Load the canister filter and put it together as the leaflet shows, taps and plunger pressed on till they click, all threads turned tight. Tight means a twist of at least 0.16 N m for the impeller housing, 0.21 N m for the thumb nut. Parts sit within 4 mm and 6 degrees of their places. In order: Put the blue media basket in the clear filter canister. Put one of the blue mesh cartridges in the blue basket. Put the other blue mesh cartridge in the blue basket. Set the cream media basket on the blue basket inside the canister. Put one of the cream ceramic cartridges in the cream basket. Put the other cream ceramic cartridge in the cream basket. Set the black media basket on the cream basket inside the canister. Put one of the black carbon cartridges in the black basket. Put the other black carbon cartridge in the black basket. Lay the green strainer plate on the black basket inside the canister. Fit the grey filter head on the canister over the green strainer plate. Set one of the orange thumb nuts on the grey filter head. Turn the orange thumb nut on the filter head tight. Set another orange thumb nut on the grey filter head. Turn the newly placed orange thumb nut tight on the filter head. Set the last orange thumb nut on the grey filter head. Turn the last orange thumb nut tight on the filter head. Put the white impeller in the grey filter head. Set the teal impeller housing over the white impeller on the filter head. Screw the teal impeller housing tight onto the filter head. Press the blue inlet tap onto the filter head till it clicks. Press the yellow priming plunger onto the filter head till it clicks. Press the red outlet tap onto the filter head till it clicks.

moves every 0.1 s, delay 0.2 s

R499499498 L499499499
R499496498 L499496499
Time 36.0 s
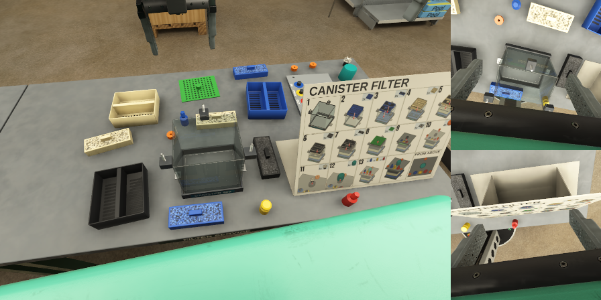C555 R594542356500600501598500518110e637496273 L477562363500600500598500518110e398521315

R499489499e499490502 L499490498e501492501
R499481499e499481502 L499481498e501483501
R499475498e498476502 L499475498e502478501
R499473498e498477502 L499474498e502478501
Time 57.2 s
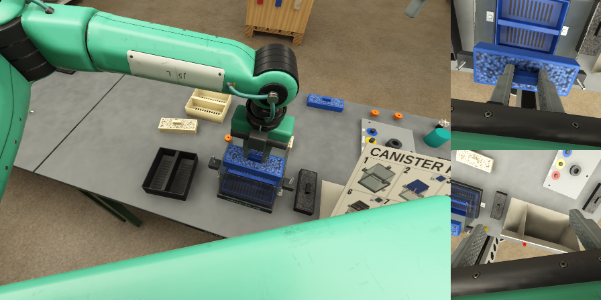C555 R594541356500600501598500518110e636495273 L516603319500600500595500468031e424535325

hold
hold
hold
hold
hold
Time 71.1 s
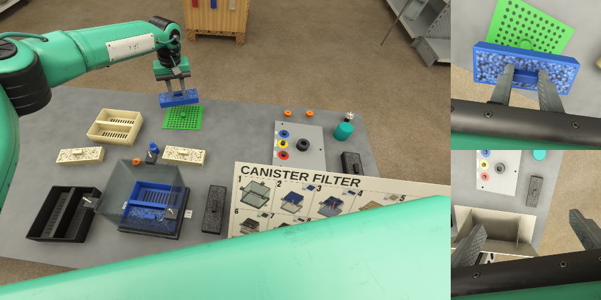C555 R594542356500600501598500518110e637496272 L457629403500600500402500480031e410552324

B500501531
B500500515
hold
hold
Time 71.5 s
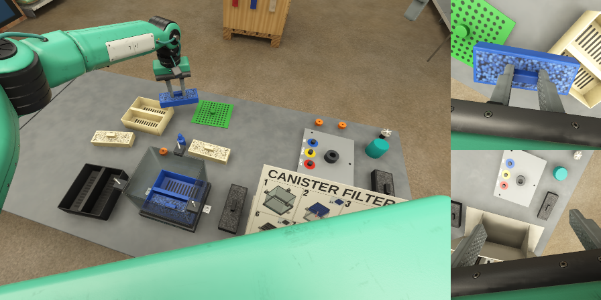C555 R594542356500600501598500518110e638496272 L457629403500600500402500480031e411552324

hold
hold
L499486488500502500500
L502473476500504500500
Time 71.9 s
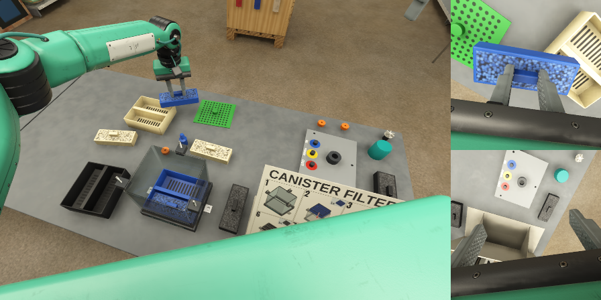C555 R594542356500600501598500518110e637496272 L457629403500600500402500480031e410552324

L504464461500507500500
L505464450500509500500
L505465444500510499500
L505468442499510499500
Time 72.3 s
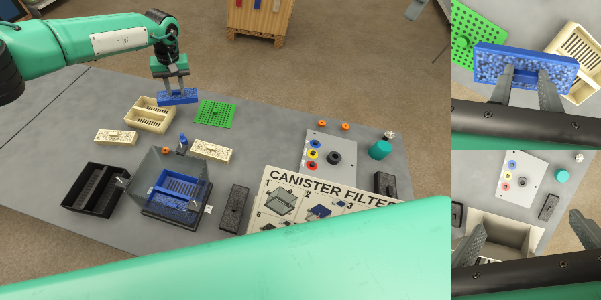C555 R594542355500600501598500518110e637496272 L458620394499600500401499486031e402544321

L505471441499510500500
L506472439499510500500e478477482
L507475438499511500500e480479482
L507477436499511500500e482482483
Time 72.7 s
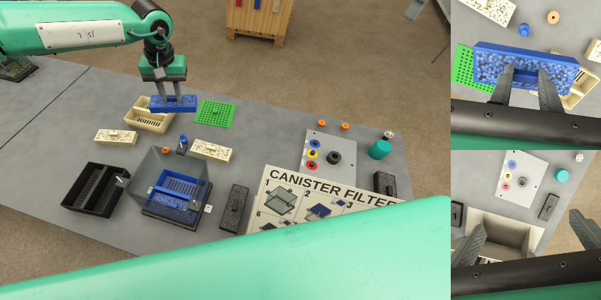C555 R594542356500600501598500518110e637496272 L460606370500600501400500501031e388532313

L506481436499511500500e484486484
L506486437499511500500e487488486
L506496439499511500500e490494490
L505507446499510500500e494499495
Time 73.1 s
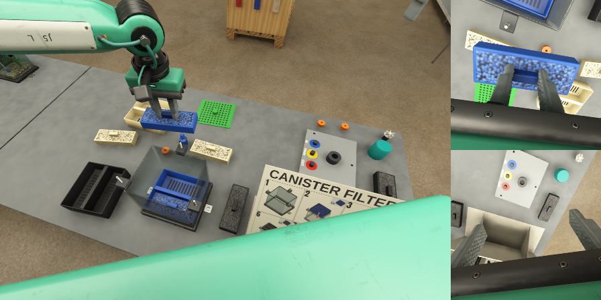C555 R594542356500600501598500518110e637496273 L463597344500600501401500517031e380524306

L503519463499507500500
L501524481
L501517493
hold
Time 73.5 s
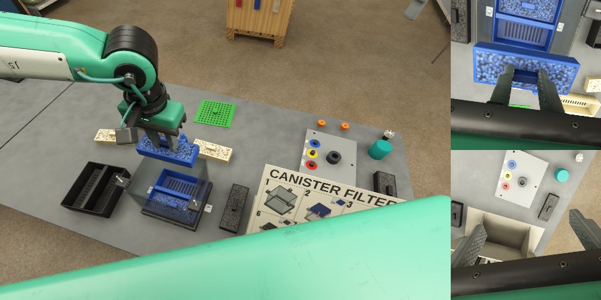C555 R594542356500600501598500518110e637496273 L465599323499600501405499530031e377523303

hold
hold
hold
hold
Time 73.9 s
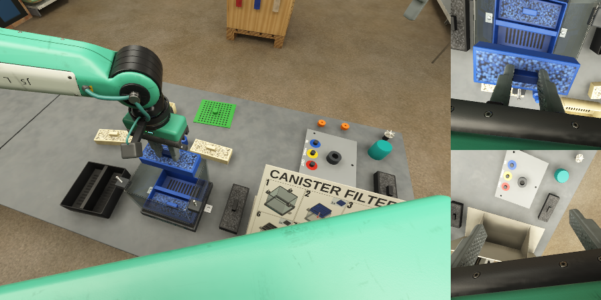C555 R594542356500600501598500518110e637496273 L465604321500600500405500530031e377525304

hold
hold
L499517499500501499500
L499535499
L499547499
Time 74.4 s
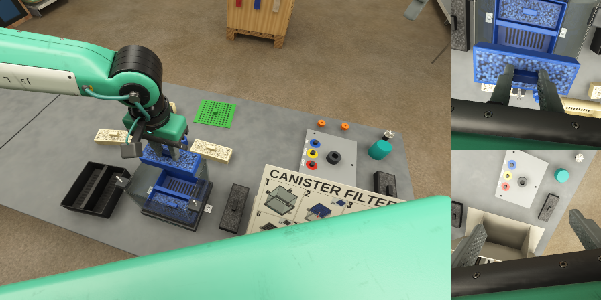C555 R594542356500600501598500518110e637496273 L465604321500600500405500530031e377525304

L499550499e508527512
L500548498
R500499498 L500540498
L499531498
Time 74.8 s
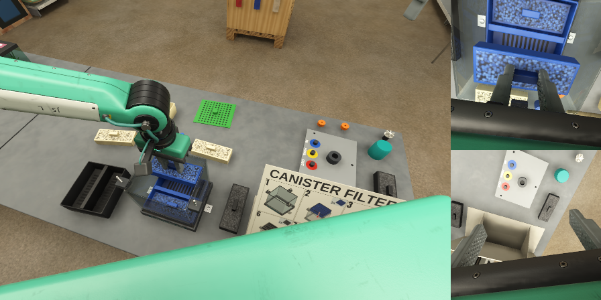C555 R594542356500600501598500518110e637496273 L465623321500600499405500531031e379536308

L499519499
L500509499
hold
L499503499
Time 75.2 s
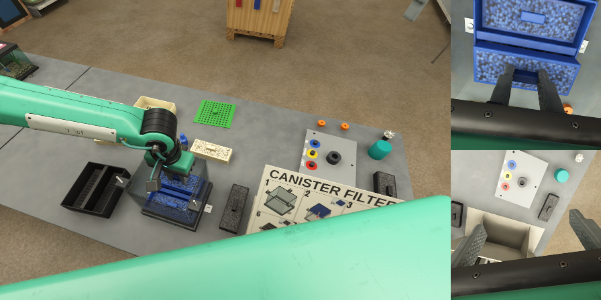C555 R595542356500600501598500518110e637496273 L465636321500600500405500531031e381544311

hold
L499501499
L499497499
L499493499
